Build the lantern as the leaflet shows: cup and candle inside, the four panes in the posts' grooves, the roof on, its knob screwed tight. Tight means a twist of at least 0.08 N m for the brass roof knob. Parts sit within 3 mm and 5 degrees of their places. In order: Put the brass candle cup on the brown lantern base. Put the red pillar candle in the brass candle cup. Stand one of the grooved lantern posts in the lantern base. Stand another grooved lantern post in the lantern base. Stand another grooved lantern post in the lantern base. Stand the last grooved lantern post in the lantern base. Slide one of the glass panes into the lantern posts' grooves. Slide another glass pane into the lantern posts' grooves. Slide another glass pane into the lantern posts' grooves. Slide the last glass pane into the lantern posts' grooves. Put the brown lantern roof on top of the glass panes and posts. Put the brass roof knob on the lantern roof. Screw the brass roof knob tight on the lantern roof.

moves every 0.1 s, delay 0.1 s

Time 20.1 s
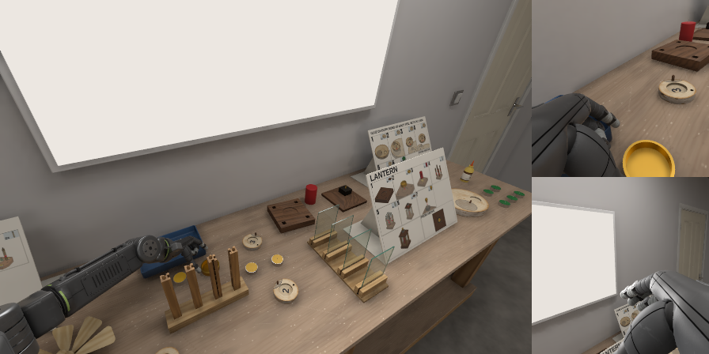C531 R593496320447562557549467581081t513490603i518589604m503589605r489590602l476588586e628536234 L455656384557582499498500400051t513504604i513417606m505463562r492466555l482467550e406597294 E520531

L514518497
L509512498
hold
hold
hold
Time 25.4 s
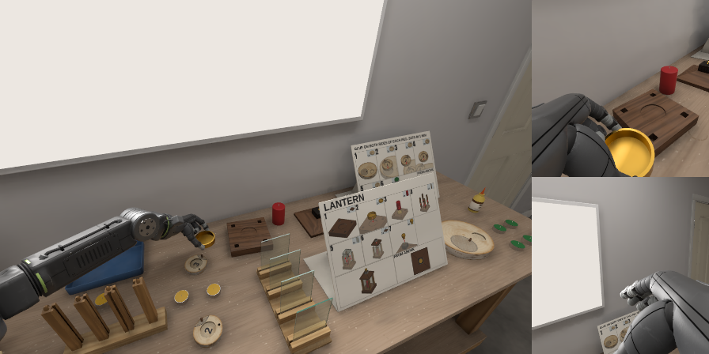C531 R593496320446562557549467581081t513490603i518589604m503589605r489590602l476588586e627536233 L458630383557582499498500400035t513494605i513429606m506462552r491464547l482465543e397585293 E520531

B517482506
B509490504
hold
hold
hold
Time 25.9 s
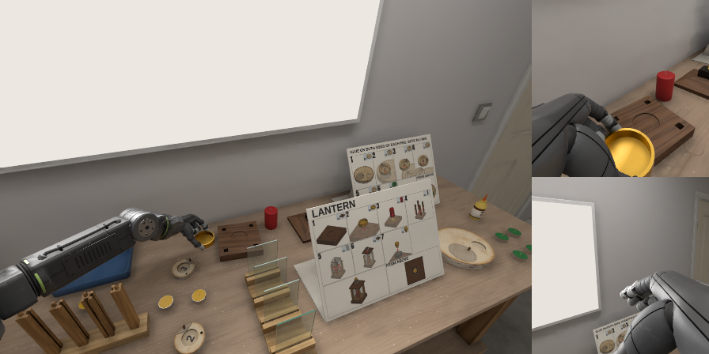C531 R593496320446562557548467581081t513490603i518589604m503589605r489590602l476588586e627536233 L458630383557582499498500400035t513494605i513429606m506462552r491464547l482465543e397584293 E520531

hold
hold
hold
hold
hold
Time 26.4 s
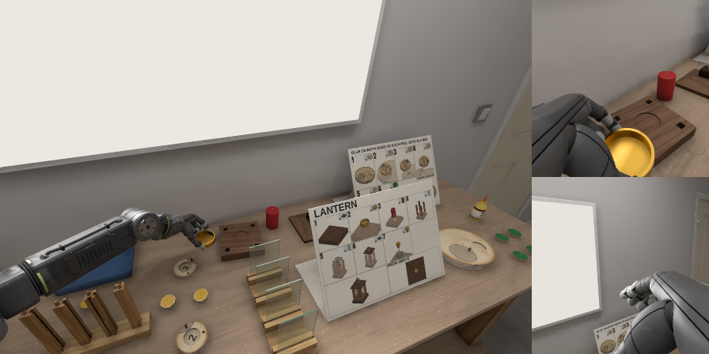C531 R593496320447562557549467581081t513490603i518589604m503589605r489590602l476588586e628536234 L458631383557582499498500400035t513494605i513429606m506462552r491464547l482465543e398585294 E520531

hold
hold
hold
hold
L505501504500496500500
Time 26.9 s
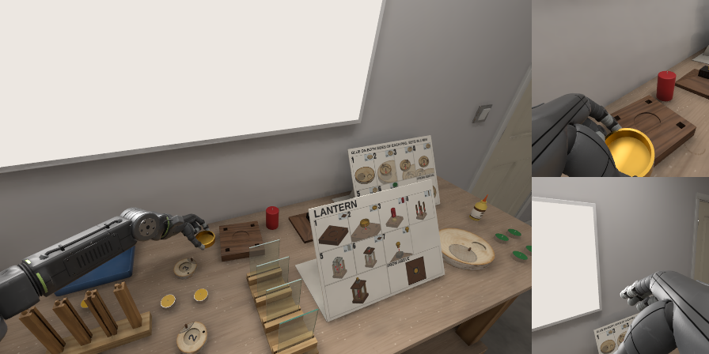C531 R593496320447562557549467581081t513490603i518589604m503589605r489590602l476588586e628536234 L458630383557582499498500400035t513494605i513429606m506462552r491464547l482465543e398585294 E520531

L509504510500491500500
L515508516500485500500
L519510521501482500500
L521511524501480500500
L522511525501479500500
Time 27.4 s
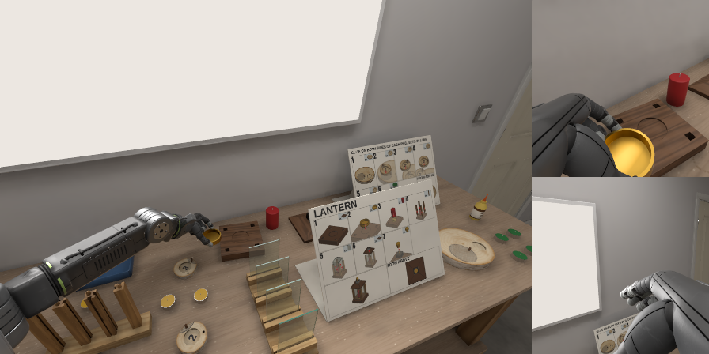C531 R593496320447562558549467581081t513490603i518589604m503589605r489590602l476588586e628536234 L463633389557582507513500401035t513494605i513429606m506462552r491464547l482465543e404590297 E520531

L522511525501478500500
L523512525501478501500
L523512525501478501500
L523512524501479501500
L522514524501479500500
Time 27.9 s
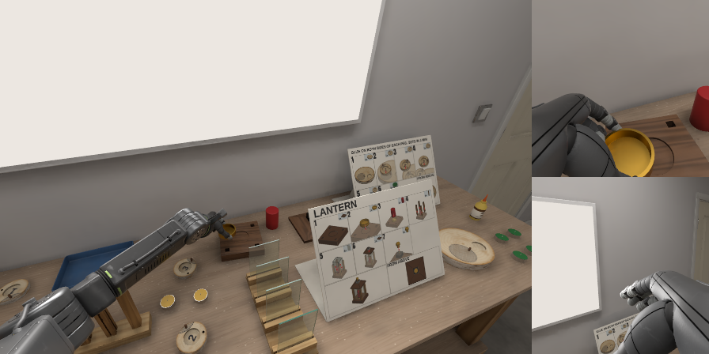C531 R593496320447562558549467581081t513490603i518589604m503589605r489590602l476588586e628536234 L473640403551582526546500411035t513494605i513429606m506462552r491464547l482465543e425603305 E520531

L521517522501480500500
L515522516500485500500
L509523508500491501500
L503517503
hold
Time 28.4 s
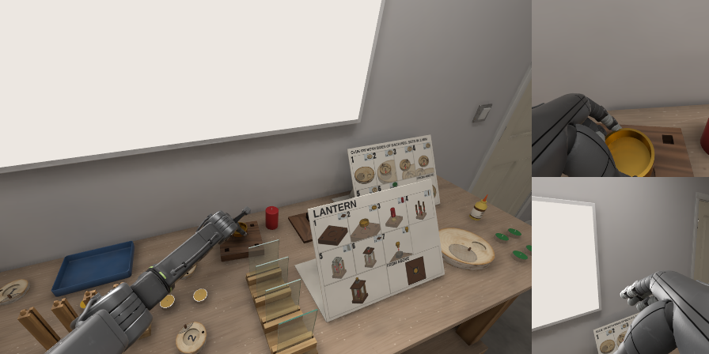C531 R593496320447562557549467581081t513490603i518589604m503589605r489590602l476588586e628536233 L479648411544582537564500424035t513494605i513429606m506462552r491464547l482465543e440606309 E520531

hold
hold
hold
L500501497501500500500
L500503496
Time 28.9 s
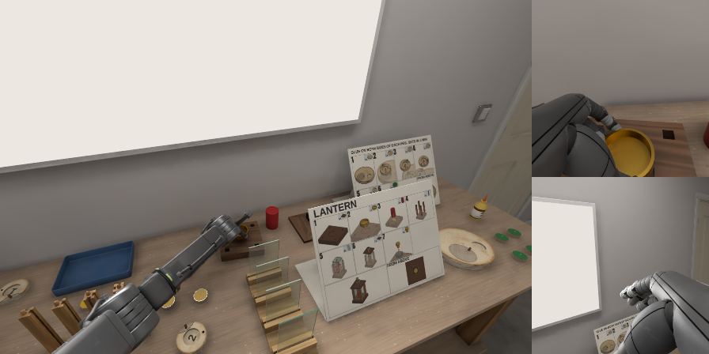C531 R593496320447562558549467581081t513490603i518589604m503589605r489590602l476588586e628536234 L480650411543582537565500424035t513494605i513429606m506462552r491464547l482465543e442606309 E520531

L500503496
L499502498
L499501498
L499501499
hold
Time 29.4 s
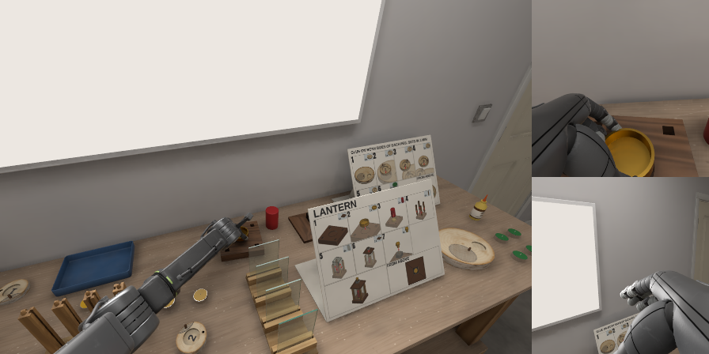C531 R593496320447562557549467581081t513490603i518589604m503589605r489590602l476588586e628536234 L480652411543582538565501424035t513494605i513429606m506462552r491464547l482465543e442607308 E520531

hold
hold
hold
L499500497501500499500
L499502496502500499500
L499503497
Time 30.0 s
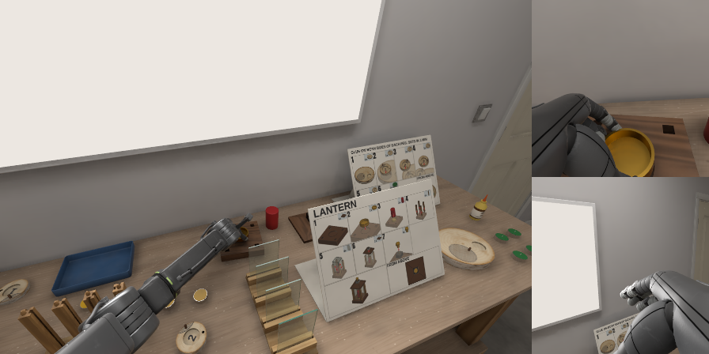C531 R593496320447562557549467581081t513490603i518589604m503589605r489590602l476588586e628536234 L480652410544581539565501424035t513494605i513429606m506462552r491464547l482465543e441608308 E520531

L499504498
L499504499
L500504499
hold
hold
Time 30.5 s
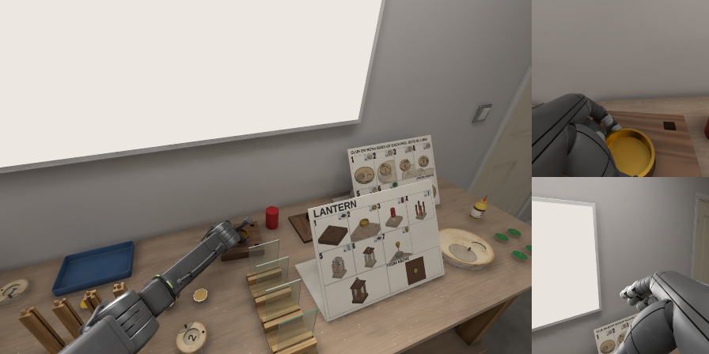C531 R593496320447562558549467581081t513490603i518589604m503589605r489590602l476588586e628536234 L480654410544581539565501424035t514493605i513429606m506462552r491464547l482465543e442608308 E520531

L500499499t499485499
hold
hold
hold
hold
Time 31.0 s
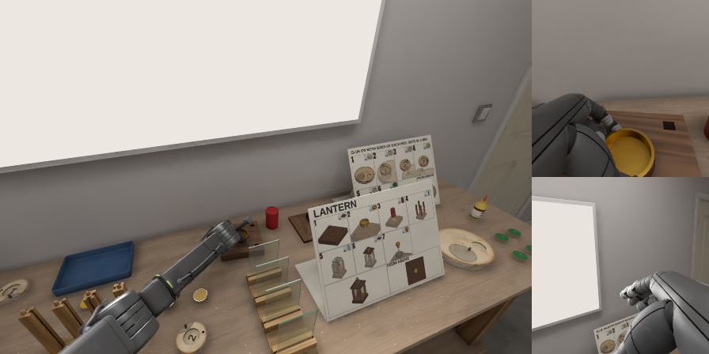C531 R593496320447562557549467581081t513490603i518589604m503589605r489590602l476588586e628536234 L480653410544581539565501424035t513493605i513429606m506462552r491464547l482465543e442608308 E520531

hold
Lt500492500i501509500
Lt500499500i500501500
Lt500501500i500499500
Lt500502500i500499500
Lt500502500i500499500
Lt499503500i500498500
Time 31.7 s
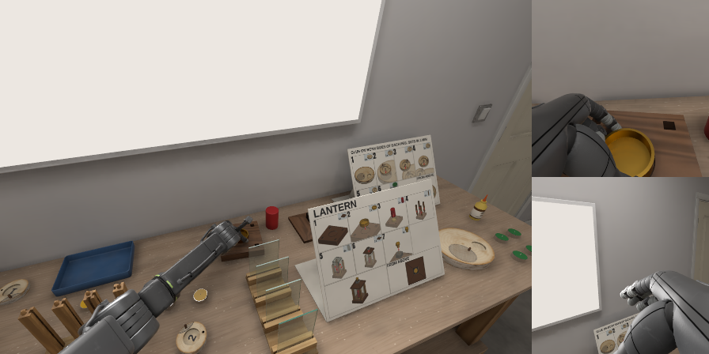C531 R593496320447562557549467581081t513490603i518589604m503589605r489590602l476588586e628536234 L480654410544581539565501424039t514495605i513426606m506462552r491464547l482465543e442608308 E520531

Lt499508500i500493500m500501503r500501502l500501502
Lt499509500i500493500m500501505r500502505l500501504
Lt499508499r500501504
Lt499503500i500499500m500500505r500502503
Lt500499500m500500505r500500504l501501503
hold
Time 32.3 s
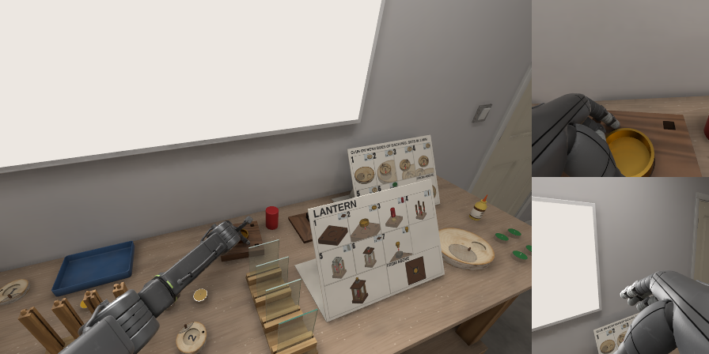C531 R593496320447562557549467581081t513490603i518589604m503589605r489590602l476588586e628536234 L480654410544581539565502424051t512505604i512419606m506463558r491466551l482466546e442608307 E520531

Lm500500503
Lt500499500r500500502l500500502
hold
hold
L495489495
L490478490
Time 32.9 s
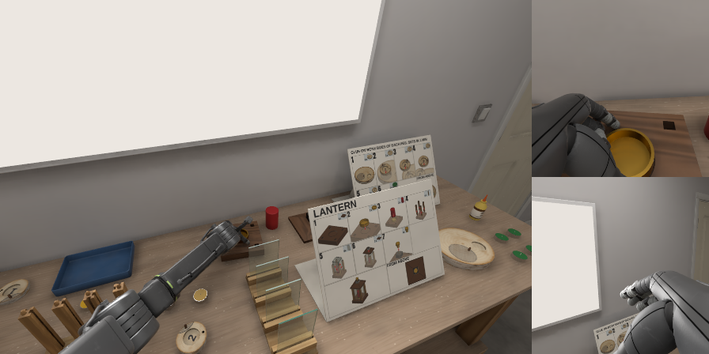C531 R593496320447562557549467581081t513490603i518589604m503589605r489590602l476588586e628536234 L480653410544581539565501424049t513503605i512419606m506463562r492466556l482467550e441608307 E520531

L489464486
L491455484
L494448484
L496443484e478487502
L497441484e480485504
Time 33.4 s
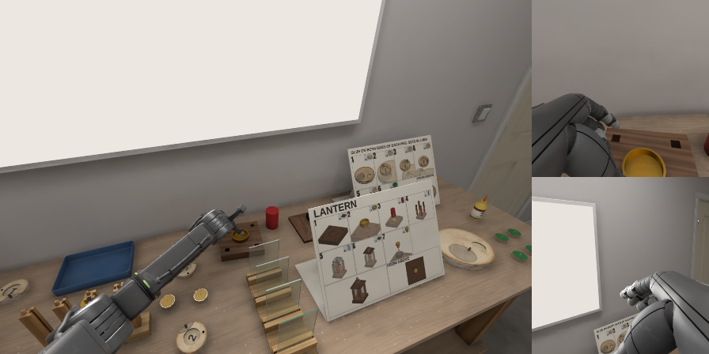C531 R593496320447562557548467581081t513490603i518589604m503589605r489590602l476588586e628536234 L476636404543581540566502425049t513503605i512419606m506463562r492466556l482467550e432607305 E520531

L498440483e483484505
L498440483e487484506
L498439483e490483508
L498440484e486472512
L499441485e474450516
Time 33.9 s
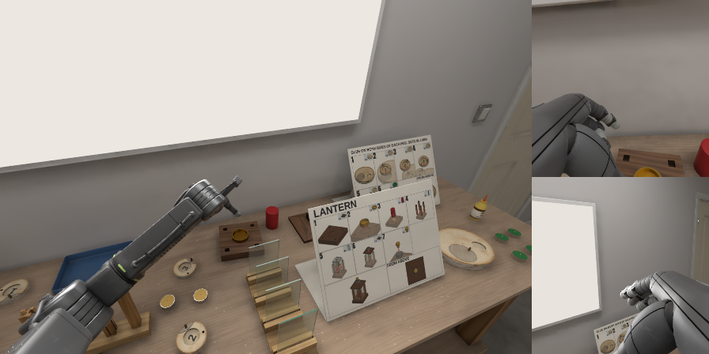C531 R593496320447562557549467581081t513490603i518589604m503589605r489590602l476588586e628536234 L475607396543581540565502424049t513503605i512419606m506463562r492466556l482467550e423598308 E520531

L498451487e470441515
L496464489e475448510
L496479493499500499500e485466505
Le494484502
hold
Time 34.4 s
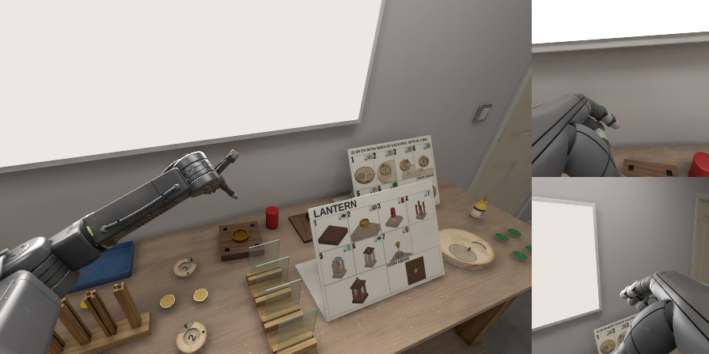C531 R593496320447562558549467581081t513490603i518589604m503589605r489590602l476588586e628536234 L475593392544581540566502425049t513503605i512419606m506463562r492466556l482467550e413579312 E520531

L499499499
hold
B501499500
B505495498
B513487494
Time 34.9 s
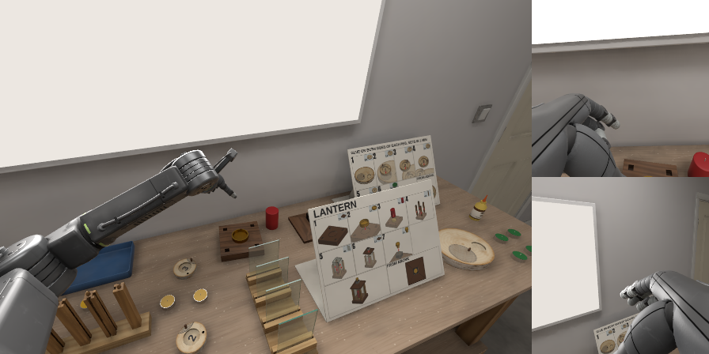C531 R593496320447562558548467581081t513490603i518589604m503589605r489590602l476588586e629536234 L475593393544581539565501424049t513503605i512419606m506463562r492466556l482467550e414579312 E520531

B522477490
B530468486
B536462483
B541457481
B543454480
